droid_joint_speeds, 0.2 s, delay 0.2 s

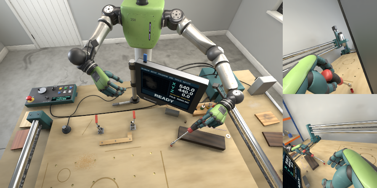R joints 68 14 -30 72 78 -77 29, 652 2 387, -29 69 -66, 91 42 4, 41, tips 15 19 125, 21 75 125, 4 74 126, -12 75 122, -27 76 110. L joints 59 53 -50 54 -38 50 119, 708 388 237, 36 -59 -73, -71 33 -62, 23, tips 15 -26 124, 24 -64 125, 7 -64 125, -10 -43 56, -22 -42 51. Camera 1066 165 884, -60 -10 -79, -16 99 -1

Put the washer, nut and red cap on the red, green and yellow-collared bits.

[0.00, 0.00, 0.00, 0.00, 0.00, 0.00, 0.00, 0.58, 0.000, 0.000, 0.000, 0.000, 0.000, 0.000, 0.000, 0.000, 0.000, 0.000, 0.000, 0.000, 0.000, 0.000, 0.000, -0.04, -0.02, 0.01, -0.03, 0.02, 0.00, -0.05, 0.91, 0.000, 0.000, 0.000, 0.000, 0.000, 0.000, 0.000, 0.000, 0.000, 0.000, 0.000, 0.000, 0.000, 0.000, 0.000]
